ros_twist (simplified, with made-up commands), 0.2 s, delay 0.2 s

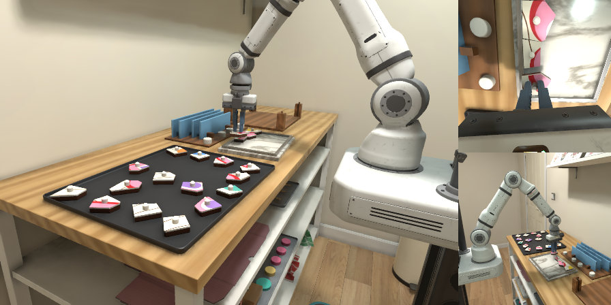R 536 -91 954, 0 0 -100, -98 -19 0, 11. Base. Camera 107 847 1200, 42 -85 -31, -89 -45 4

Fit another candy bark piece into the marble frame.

twist: {linear: {x: -0.001, y: -0.003, z: 0.001}, angular: {x: 0.00, y: 0.00, z: 0.00}}
gripper: {position: 0.000}
cmd_vel: {linear: {x: 0.000, y: 0.000}, angular: {z: 0.00}}
